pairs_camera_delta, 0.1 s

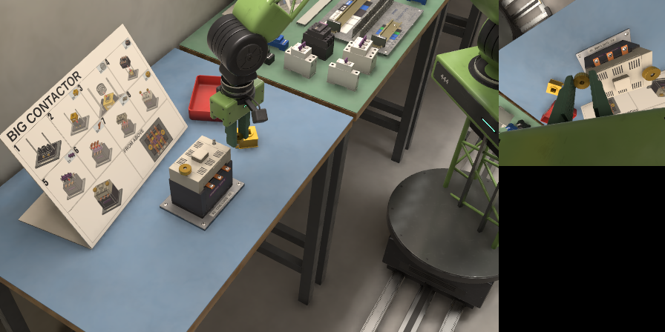R -25 -53 1276, -1 70 71, -67 52 -52, 24. Base. Camera 1024, 1 -70 -71

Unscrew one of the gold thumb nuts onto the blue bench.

position x=+14 y=+13 z=+6 rotation rx=-0.2 ry=+14.4 rz=+13.9 grip=-9 | base forward=+0 left=+0 turn_left=+0.0
